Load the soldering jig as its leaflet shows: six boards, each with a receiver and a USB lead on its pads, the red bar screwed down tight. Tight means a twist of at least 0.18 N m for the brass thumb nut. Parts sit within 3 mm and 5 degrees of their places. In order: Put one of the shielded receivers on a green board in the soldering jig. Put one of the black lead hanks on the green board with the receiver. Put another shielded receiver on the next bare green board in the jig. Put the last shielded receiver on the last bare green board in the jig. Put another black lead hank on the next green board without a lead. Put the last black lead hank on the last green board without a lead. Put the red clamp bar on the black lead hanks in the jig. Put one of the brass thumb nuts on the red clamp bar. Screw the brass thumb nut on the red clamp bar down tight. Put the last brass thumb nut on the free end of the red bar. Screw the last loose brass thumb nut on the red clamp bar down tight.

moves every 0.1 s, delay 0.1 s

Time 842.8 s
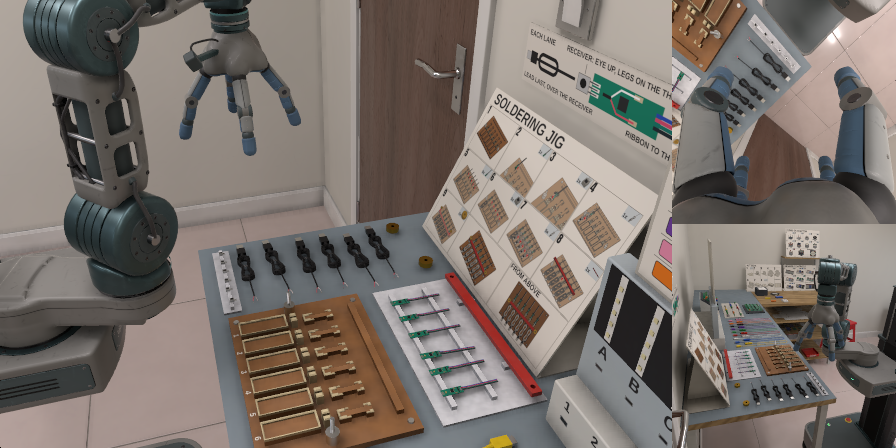C533 R457601491500600500472500596160t500407658i593500658m500593658r407500658e425545428

hold
B499500497
B495500489
B491500477
B487500465
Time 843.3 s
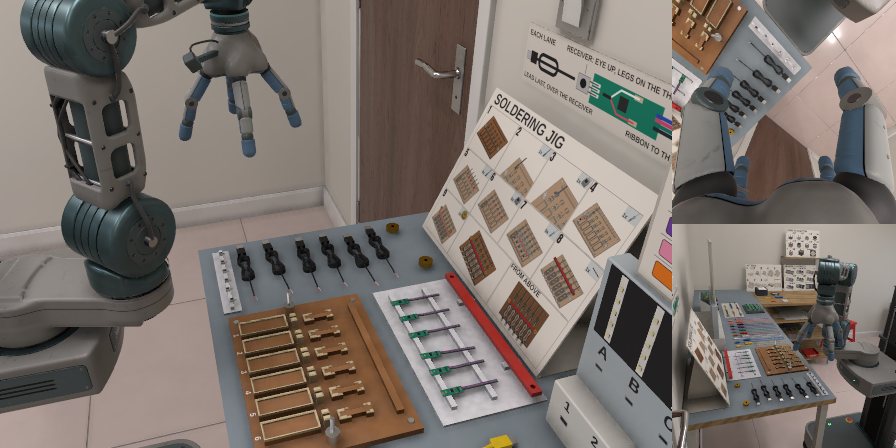C533 R457601489500600500474500597160t500407658i593500658m500593658r407500658e425545427

R501500499 B483501455
B479501446
B475501440
B473502434
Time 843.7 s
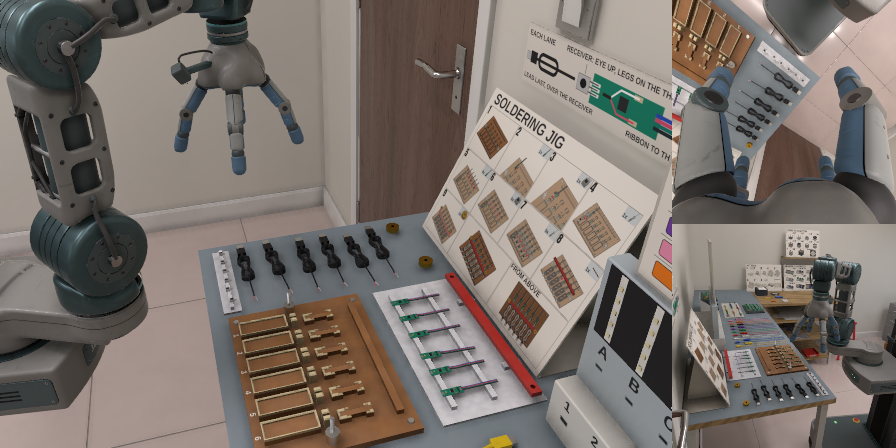C533 R458601473500600500489500599160t500407658i593500658m500593658r407500658e418545418

B471502428
R500500499 B469502425
B469502424
B469502423
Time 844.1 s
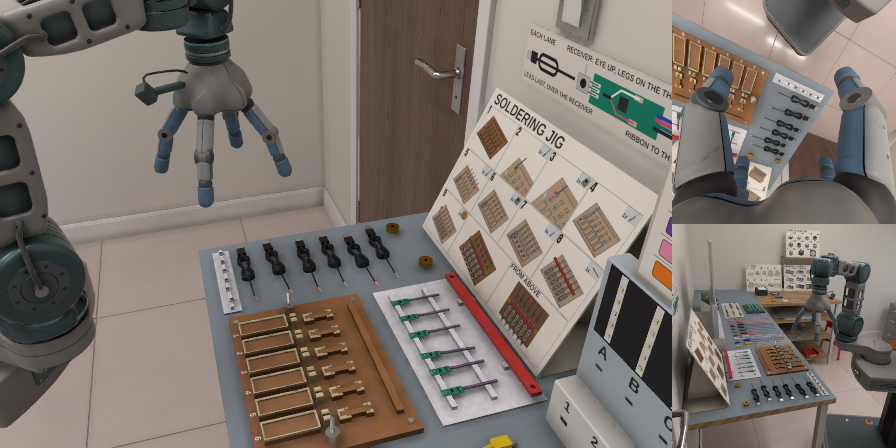C533 R454601450500600500511500599160t500407658i593500658m500593658r407500658e403545405

B470502425
B471502428
B473502433
B475502440
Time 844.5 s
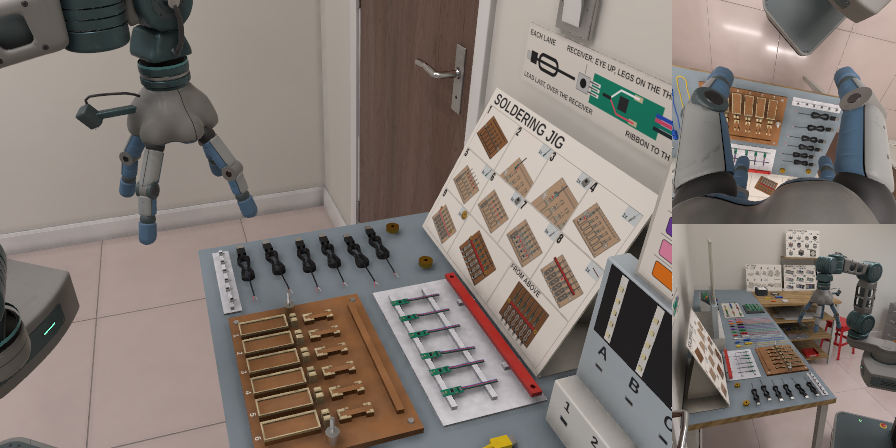C533 R445601427500600500533500594160t500407658i593500658m500593658r407500658e385545395

B478501448
B482501457
B486501466
B491501477
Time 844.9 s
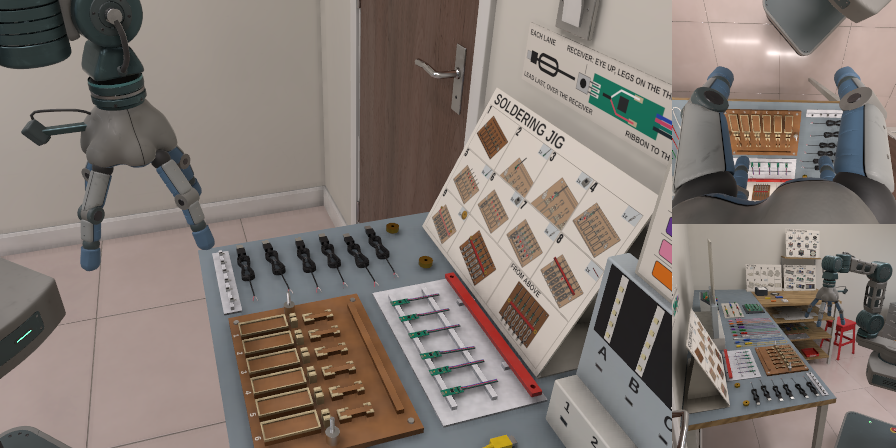C533 R436601413500600500547500588160t500407658i593500658m500593658r407500658e371545391

R500499501 B495501489
R501500502 B502500497
B513500498
B527500496
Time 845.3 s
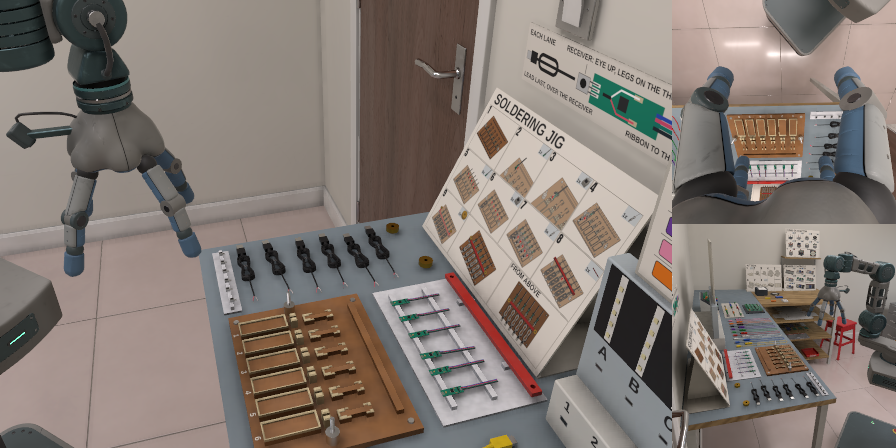C533 R435601411500600500550500587160t500407658i593500658m500593658r407500658e367545390

R502501498 B540500494
B549500492
B556500491
B559500491
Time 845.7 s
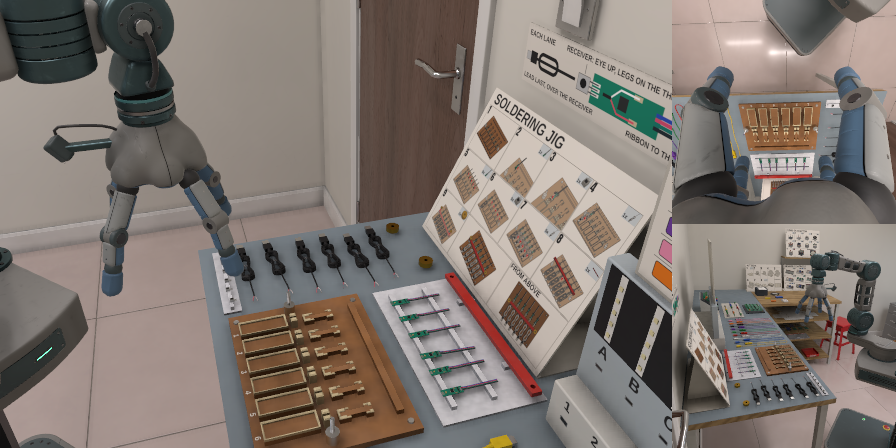C533 R451601400500600500551500586160t500407658i593500658m500593658r407500658e381545381

B559500492
B555500492
B547500493
B537500495
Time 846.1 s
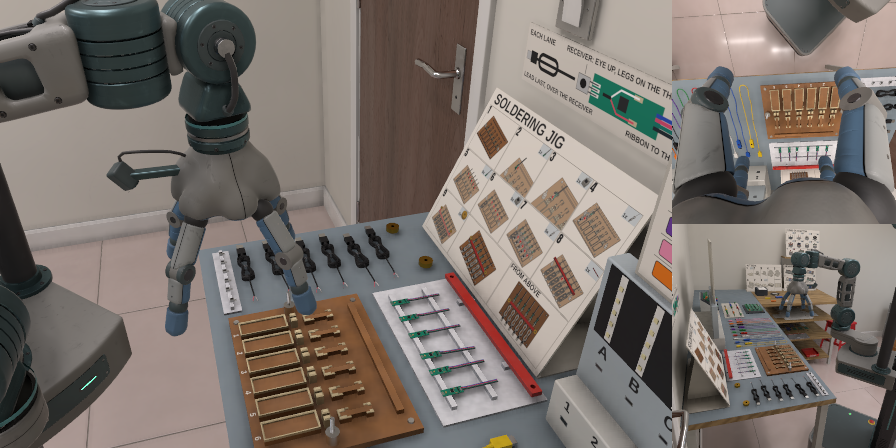C533 R470601386500600500553500585160t500407658i593500658m500593658r407500658e402545367

B525500497
B511500498
hold
B500500502
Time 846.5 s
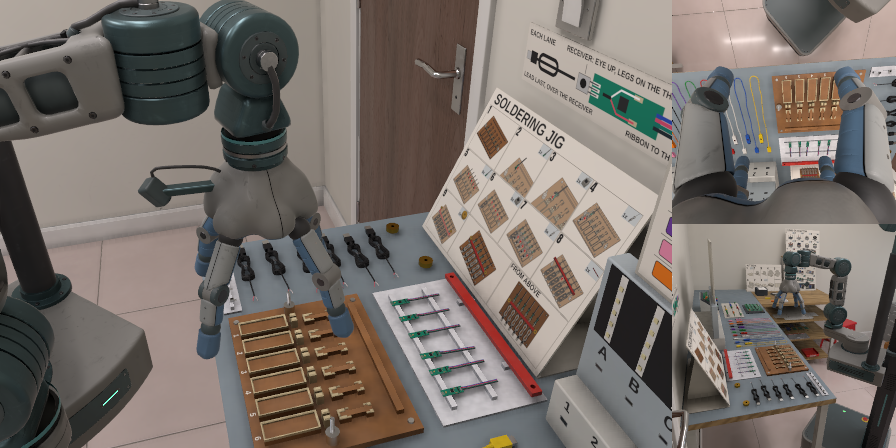C533 R480601378500600500554500584160t500407658i593500658m500593658r407500658e411545360

B502500502
B503500502
B504500501
B505500500
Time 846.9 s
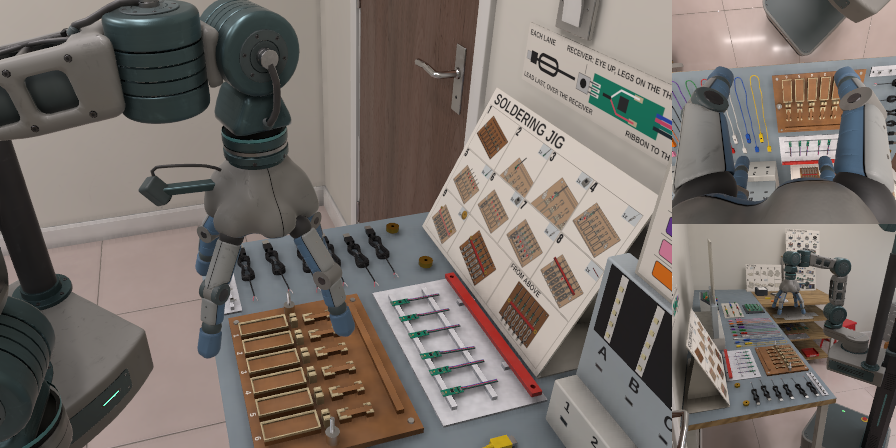C533 R480601378500600500554500584160t500407658i593500658m500593658r407500658e412545360

B506500500
B506500499
B507500499
B508500499
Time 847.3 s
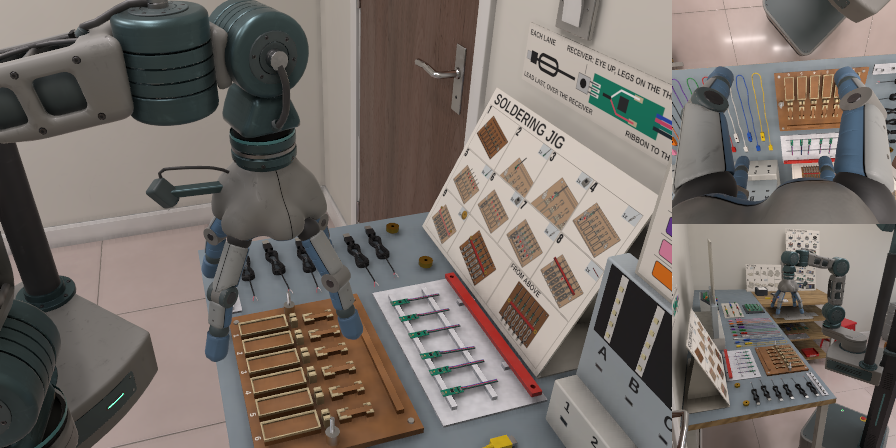C533 R483601376500600500554500584160t500407658i593500658m500593658r407500658e414545359

B508500499
B508500498
B509500498
B510500498
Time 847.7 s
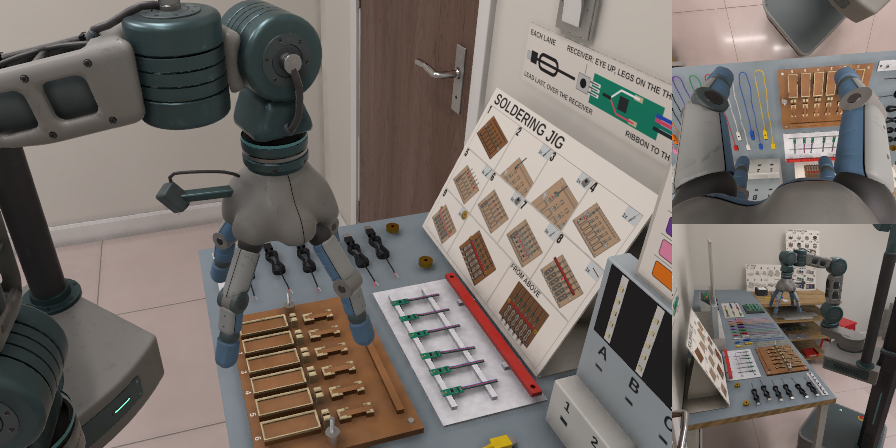C533 R485601374500600500554500584160t500407658i593500658m500593658r407500658e417545357

B511500498
B511500499
B510500499
B510500499
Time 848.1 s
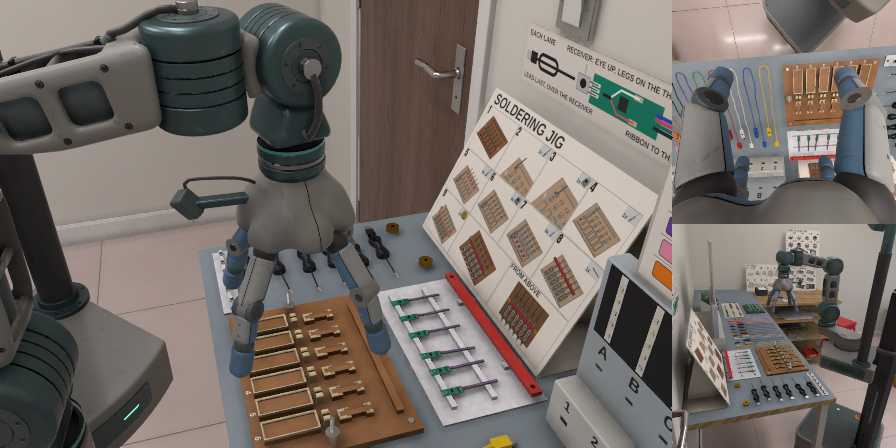C533 R490601371500600500555500584160t500407658i593500658m500593658r407500658e421545354

B511500498
B511500498
B510500499
B510500499
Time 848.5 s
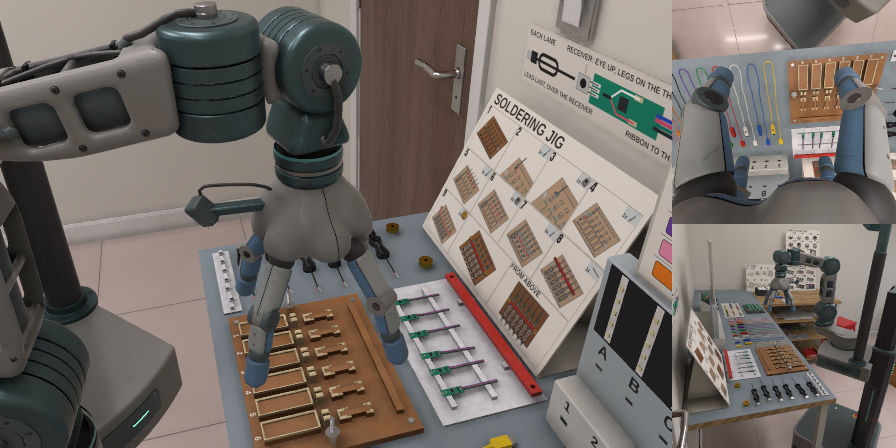C533 R493601368500600500555500584160t500407658i593500658m500593658r407500658e424545351

B510500499
B509500499
B509500499
B508500499
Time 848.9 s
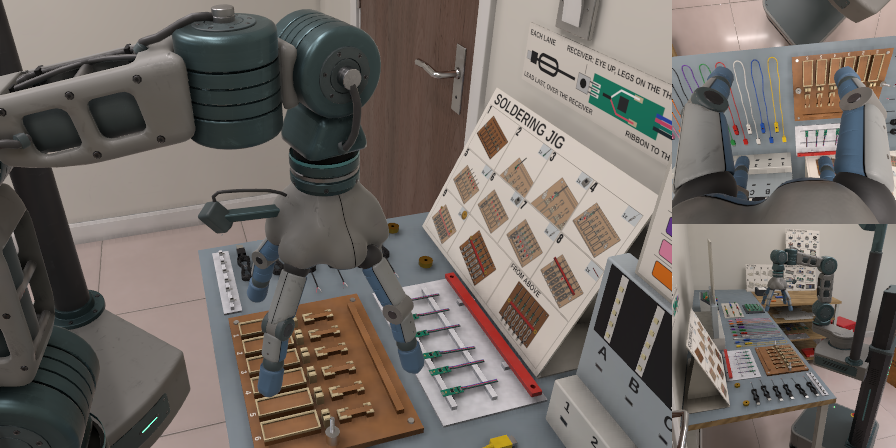C533 R497601365500600500555500583160t500407658i593500658m500593658r407500658e428545349

B508500499
B507500499
B506500500
B505500500
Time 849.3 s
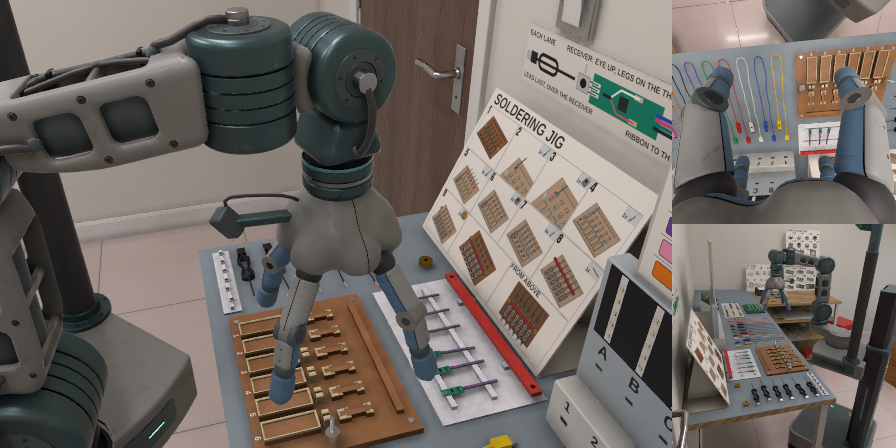C533 R499601363500600500556500583160t500407658i593500658m500593658r407500658e431545347

B505500500
B504500500
B503500500
B502500500
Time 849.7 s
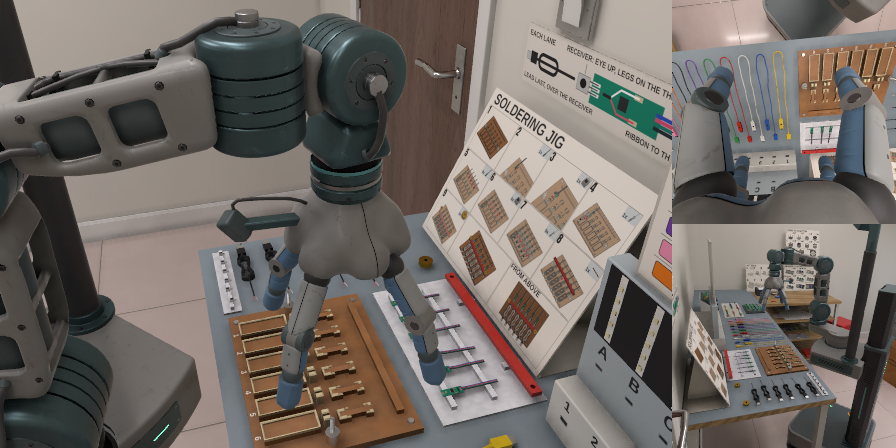C533 R501601362500600500556500583160t500407658i593500658m500593658r407500658e432545345

hold
hold
hold
hold
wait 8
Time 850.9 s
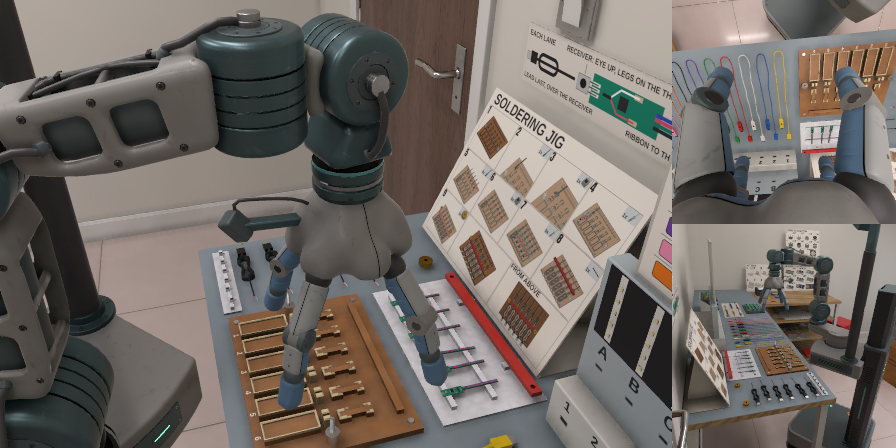C533 R501601362500600500556500583160t500407658i593500658m500593658r407500658e433545345

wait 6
R502504509500500501500t500509500i491500500m500491500r509500500e501500504
R505510518t500512500i488500500m500488500r512500500e506500507
R508515531499499502500t500511500i489500500m500489500r511500500
R510519540499498503500t500511499i490500499m500490499r510500499
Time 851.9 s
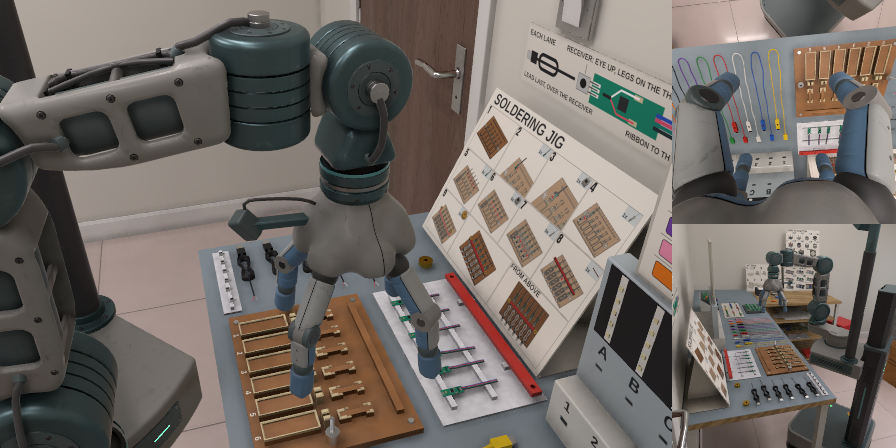C533 R502603365499600500555501583152t500415658i586500658m500586658r414500658e434545347

R512524548499498504500t500511500i489500500m500490500r511500500
R513527551499499503500t500511500i489500500m500489500r511500500
R513527551499499503500t500512500i489500500m500489500r511500500
R513527552499498504500t500511500i489500500m500489500r511500500
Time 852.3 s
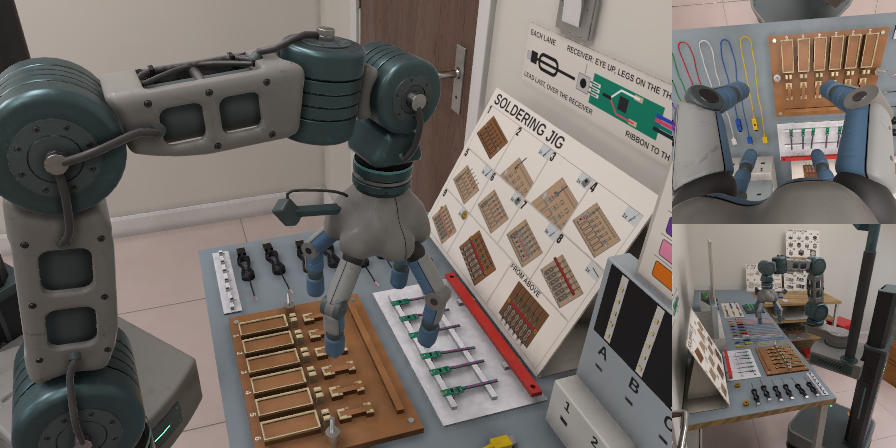C533 R508614387493600498553505584122t500431658i571500658m500571658r429500658e446545355

R513527552500498504500t500511500i489500500m500489500r511500500
R513527551500499503500t500512500i489500500m500489500r511500500
R513526551500499503500t500512500i489500500m500489500r511500500
R513527552500498503500t500512500i488500500m500488500r512500500
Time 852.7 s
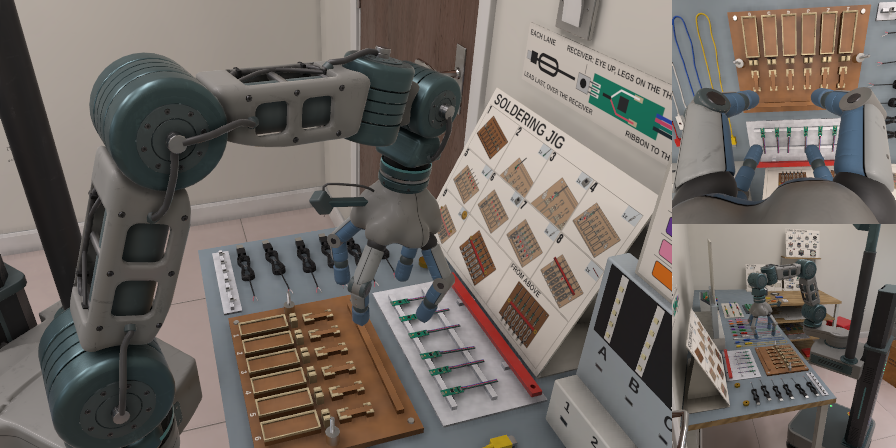C533 R513624406488599496551510585097t500444658i560500658m500560658r440500658e461549370

R513528552500498503500t500512500i488500500m500488500r512500500
R513527551499498503500t500512500i488500500m500488500r512500500
R513526549499499503500t500513500i487500500m500487500r513500500
R512527546500499503500t500513500i487500500m500487500r513500500
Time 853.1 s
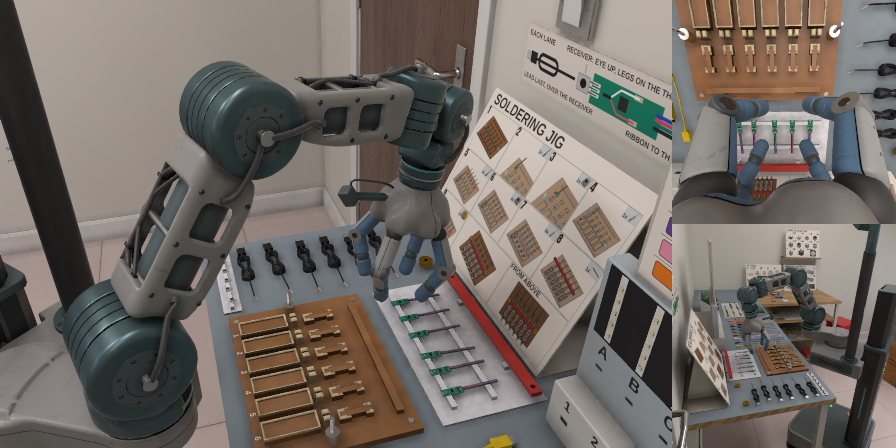C533 R519636429482598494548514587067t500460658i546500658m500546658r454500658e476557389

R509527534500499502500t500513500i487500500m500487500r513500500
R506526522500499501500t500512500i487500500m500487500r513500500
R503521510t500506499i487500499m500487499r513500499
R502515504i497500499m500497499r503500499
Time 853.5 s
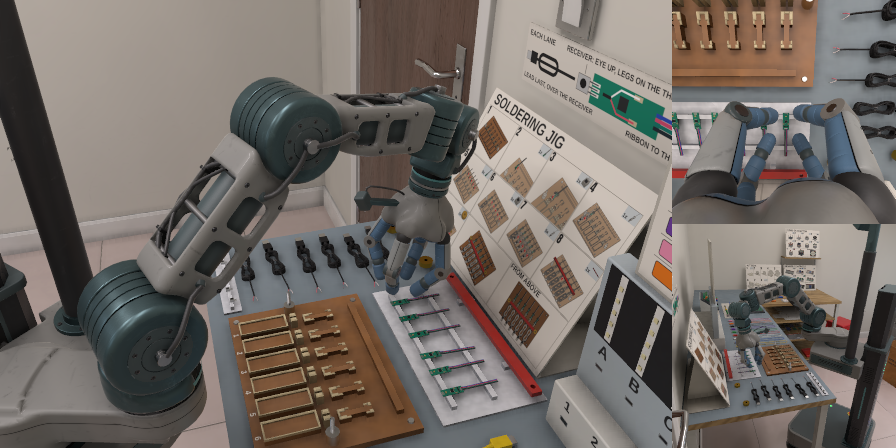C533 R523649444478597493546517587031t500478658i528500658m500528658r472500658e485566403

R500508500t500506498i493500497m500493497r507500497
Rt500501500i498500499m500498499r502500499
Rt500503499i493500498m500493498r507500498
Rt500505498i489500496m500489496r511500496
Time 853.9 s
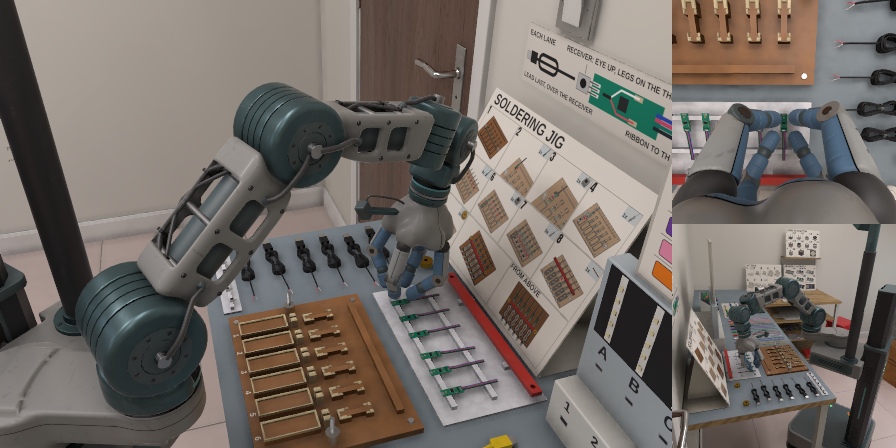C533 R523652445479597493546516587022t500481657i522500656m500522656r478500656e485568404

Rt500507496i487500494m500487494r513500494
R500502500t500497502i504500503m500504503r496500503
R501507500t500498501i504500502m500504502r496500502
R501511500501500501500t500495503i507500504m500507504r492500504
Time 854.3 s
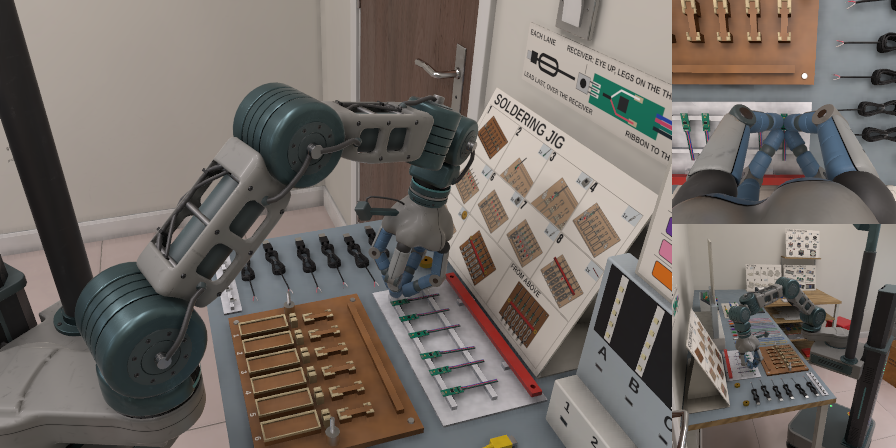C533 R523653445479597493546516587013t500484656i515500655m500516655r485500655e485568404

R500510501t500501500i498500500m500498500r502500500
R500507500t500498501i503500501m500502501r498500501
R500503500i502500501m500501501r499500501
Rt500498501
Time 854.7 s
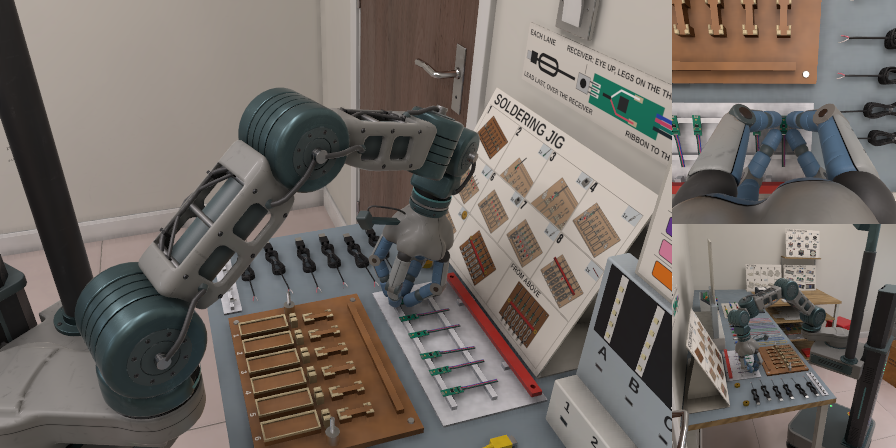C533 R523656445478597494546516587017t500482657i518500656m500518656r482500656e487569404

Rm500501501
hold
Rm500497500r503500500
Rm500497500
hold
Rm500497500r503500500
Rr503500500
Rm500497500
Rm500497500r503500500
Rm500497500r503500500
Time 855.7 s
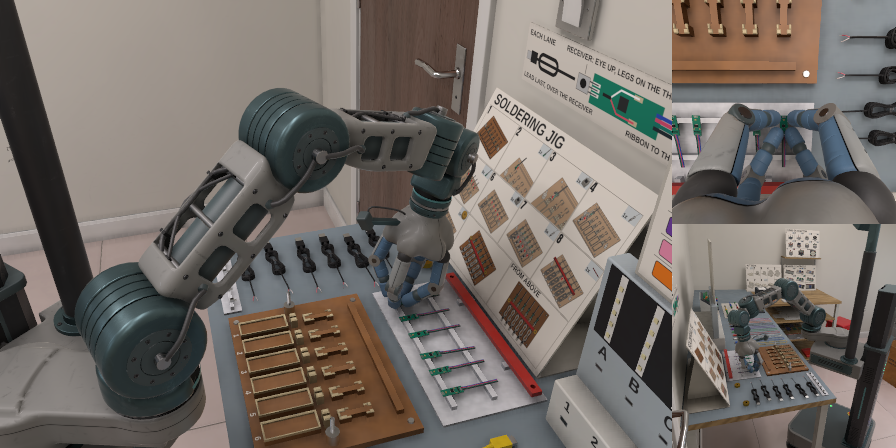C533 R523656445478597494546516587015t500481658i520500657m500514657r486500657e487569404

Rm500497500
Rm500497500r503500500
hold
hold
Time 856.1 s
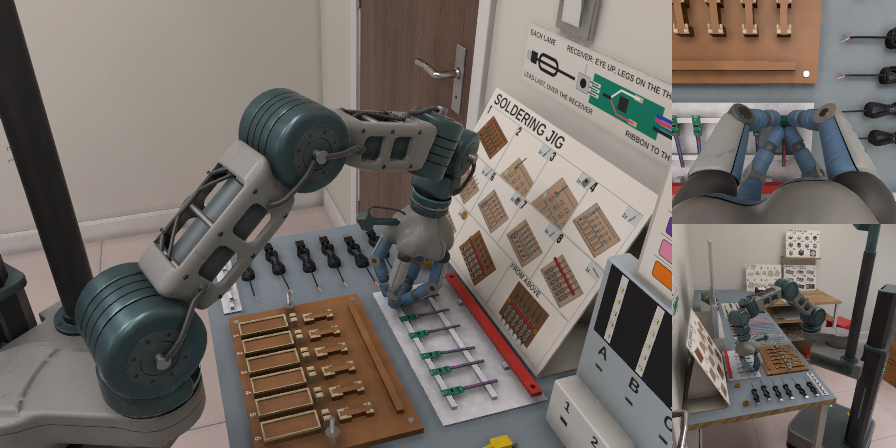C533 R523656445478597494546516587012t500481658i520500657m500512658r488500658e487569404

hold
R499494500
R497489499
R490484497
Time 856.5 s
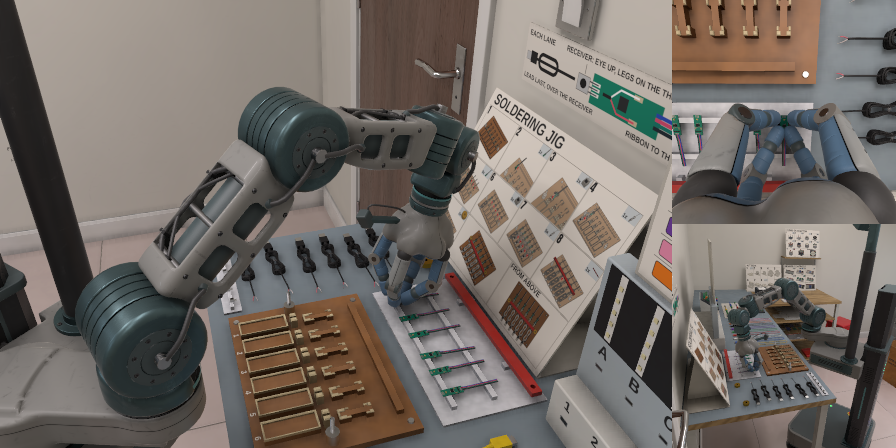C533 R523655445478597494546516587012t500481658i520500657m500512658r488500658e486569404

R481482494
R467487489
R456494486499500501500
R452499485
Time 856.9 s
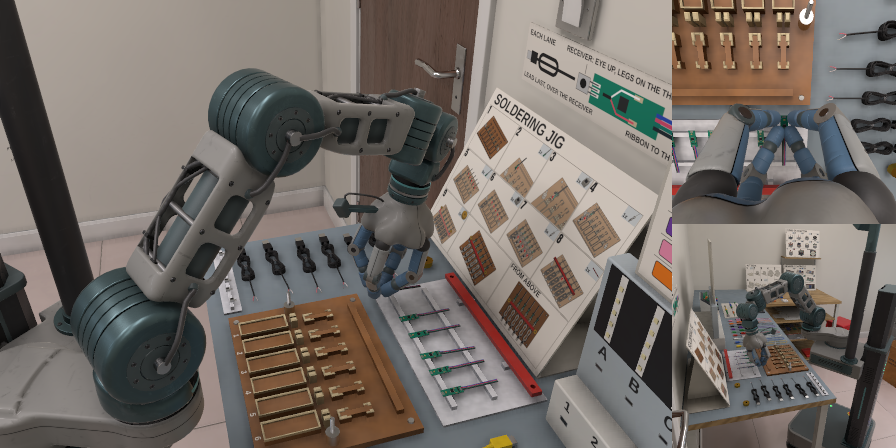C533 R512649442478597494546515587012t500481658i520500657m500512658r488500658e480562400

R454500486
R462502488
R471504491500500502500
R482507494
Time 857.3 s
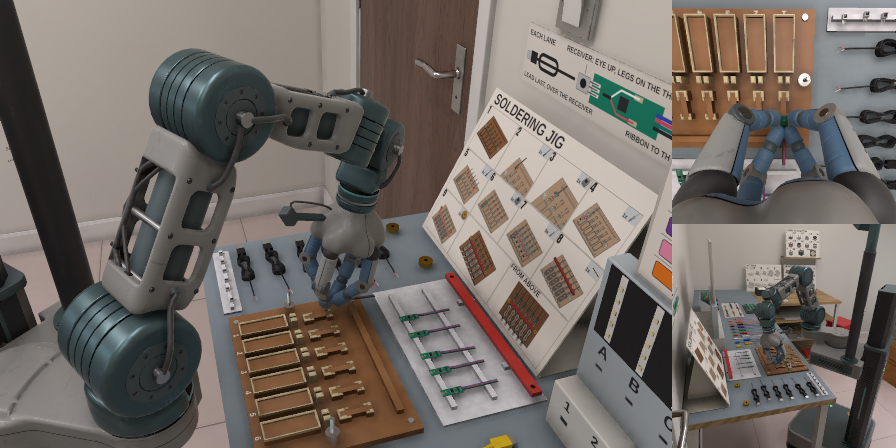C533 R494650437478597494546516587012t500481658i520500657m500512658r488500658e469554392

R491507497
R497505499
hold
hold
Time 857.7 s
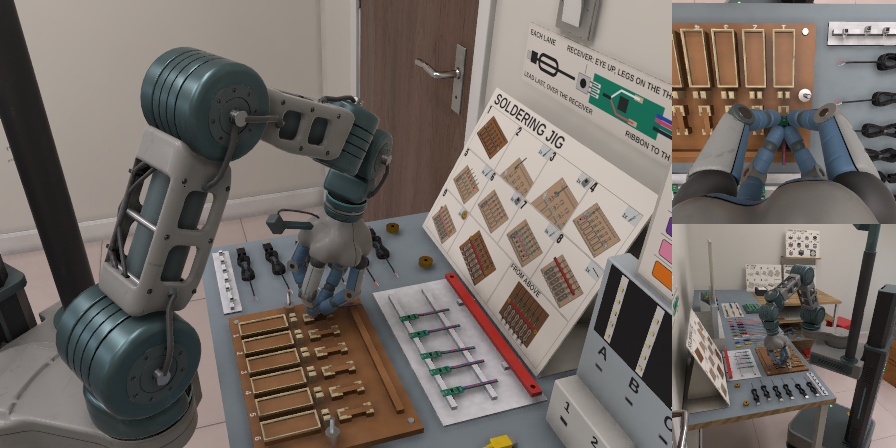C533 R491652436476597494546517587012t500481658i520500657m500512658r488500658e467553391

hold
R499502500
R499505499500499500500
R499506499
R500505500
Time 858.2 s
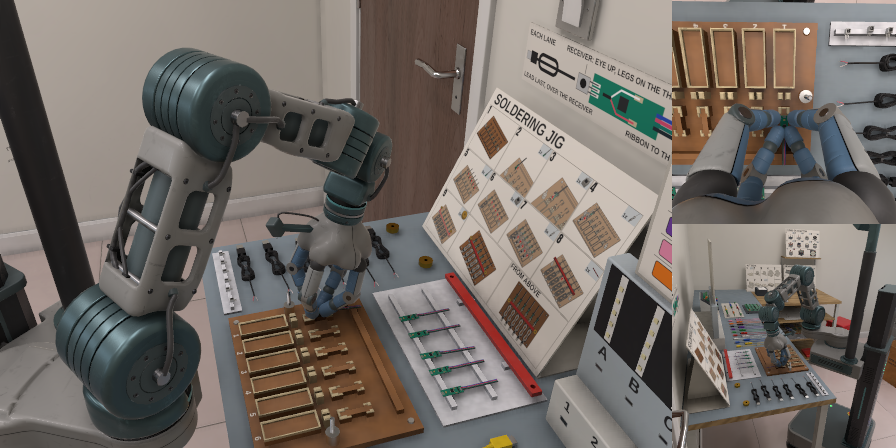C533 R490653435476597493545517588012t500481658i520500657m500512658r488500658e467554391

hold
hold
hold
Rm500508500r492500500
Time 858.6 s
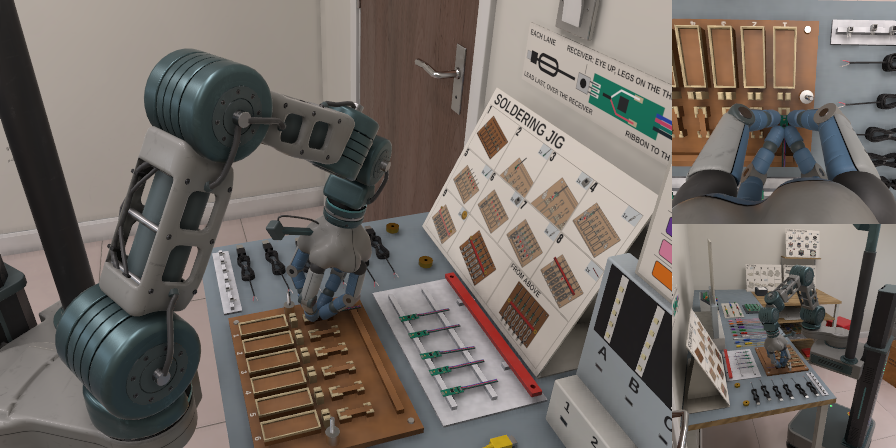C533 R490654435476597493545517588012t500481658i520500657m500512658r488500658e467554392

hold
Rm500508500
Rm500507501r493500501
R501500500m500507501r493500501
